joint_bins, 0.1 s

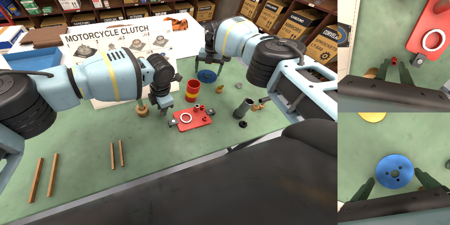R joints 115 23 -98 24 -86 84 -140, 682 -395 31, -6 -7 -100, -63 -77 9, 110. L joints 120 -4 -102 73 91 -79 -3, 503 -83 39, 0 1 -100, -98 -18 0, 30. Torso joints 342. Base. Camera 204 -21 479, 53 -17 -83, -30 -95 0

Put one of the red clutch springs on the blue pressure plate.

127 127 128 126 128 127 127 255 126 127 127 127 126 129 128 69 128 128 128 128
